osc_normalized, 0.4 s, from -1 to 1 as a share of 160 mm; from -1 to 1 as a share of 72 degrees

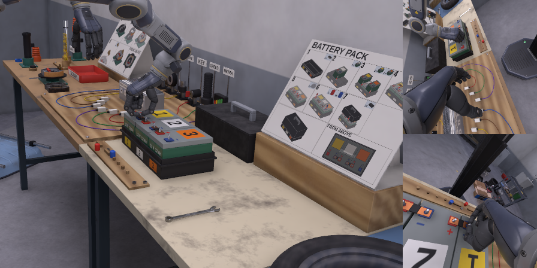R 481 -79 104, 0 -1 -100, -97 26 0, 0, tips 17 35 106, 19 56 108, 6 44 70, -10 40 62, -21 40 55. L 420 271 251, -7 25 -97, -25 93 26, 85, tips 15 3 124, 21 -97 125, 4 -97 125, -12 -98 122, -27 -94 107. Base. Camera -90 -1344 534, 50 80 -32, 86 -51 6

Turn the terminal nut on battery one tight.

[0.015, -0.013, -0.005, -0.001, -0.003, -0.577, 1.00, 0.003, 0.008, 0.000, 0.000, 0.000, 0.000, 0.000, 0.000, -0.017, 0.001, -0.002, -0.016, -0.005, 0.005, -0.010, 0.001, -0.002, 0.000, 0.000, 0.000, 0.000, -0.78, 0.000, 0.000, 0.000, 0.000, 0.000, 0.000, 0.000, 0.000, 0.000, 0.000, 0.000, 0.000, 0.000, 0.000, 0.000, 0.000, 0.000, 0.000]
